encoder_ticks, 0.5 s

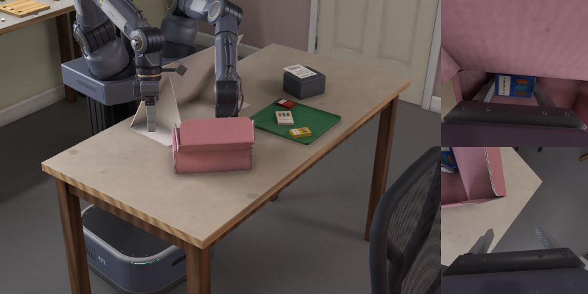R joints 14 32 3 81 -34 55 -46, 560 -385 1044, 18 -15 -97, 74 -63 23, 92. L joints -21 88 14 44 -37 62 5, 574 -106 822, 0 0 -100, -63 -77 0, 79. Torso joints 587. Base. Camera 1837 -1409 1897, -61 62 -50, 71 70 0
2205,2410,2082,2965,1662,2675,1526,92,1805,3050,2207,2549,1624,2756,2109,79,587,0,0,2048

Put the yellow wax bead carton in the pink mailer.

2205,2411,2082,2965,1662,2675,1526,92,1806,3055,2206,2545,1625,2755,2108,90,587,0,0,2048
